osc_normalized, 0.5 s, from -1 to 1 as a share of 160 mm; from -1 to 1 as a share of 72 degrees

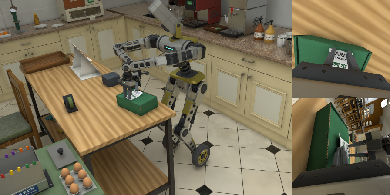R 458 -2 898, 63 69 -36, 33 18 93, 0. L 562 23 896, 14 0 -99, 5 -100 0, 35. Base. Camera 1568 1429 1781, -57 -68 -46, -74 67 -8

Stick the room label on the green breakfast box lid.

[0.000, 0.000, 0.000, 0.000, 0.000, 0.000, 0.99, -0.002, 0.003, -0.013, 0.000, 0.000, 0.000, 0.35, 0.000, 0.000, 0.000]
